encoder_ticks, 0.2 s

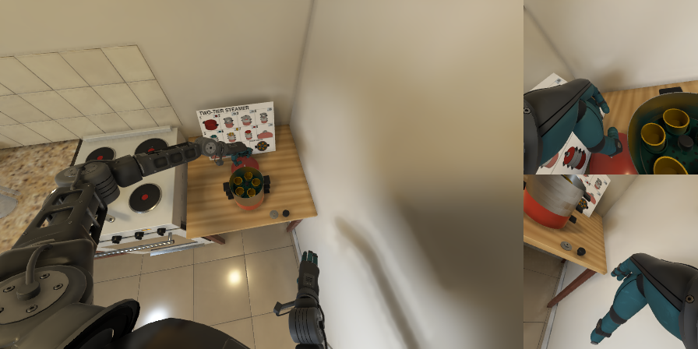R joints -44 15 -27 129 -38 -47 29, 267 -132 978, 16 -15 -98, 97 20 13, 96, tips 15 -12 123, 21 106 124, 4 106 125, -13 107 122. L joints 44 56 -70 79 99 -23 -22, 588 294 1008, 4 -25 -97, -89 43 -15, 17, tips 17 -24 107, 17 -69 108, 6 -43 74, -10 -40 66. Torso joints 676. Base. Head 25 63. Camera 217 27 1741, 41 19 -89, 43 -90 0
1548,2216,1740,3520,1615,1516,2373,96,15,-12,123,21,106,124,4,106,125,-13,107,122,2545,2683,1251,2948,3170,1781,1792,17,17,-24,107,17,-69,108,6,-43,74,-10,-40,66,676,0,0,2048,2336,2765

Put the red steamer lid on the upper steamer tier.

1548,2216,1740,3520,1615,1516,2373,96,15,-12,123,21,106,124,4,106,125,-13,107,122,2537,2672,1255,2916,3177,1808,1873,17,17,-23,106,18,-67,108,6,-43,74,-10,-40,65,676,0,0,2048,2335,2765
